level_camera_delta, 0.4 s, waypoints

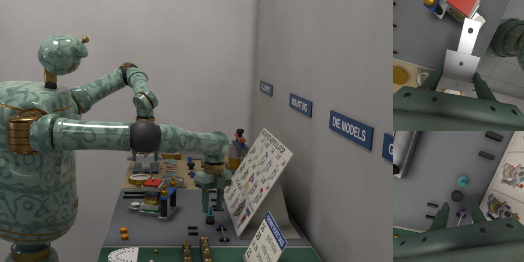R 66 521 1404, 0 100 1, 84 0 54, 43. L -177 420 1636, 0 100 1, -99 0 -14, 68. Base. Camera 1426, 1 19 98, 100 -3 0

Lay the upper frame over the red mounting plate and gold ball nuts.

R500500500500500500500 L528478430499583500491 B500500500
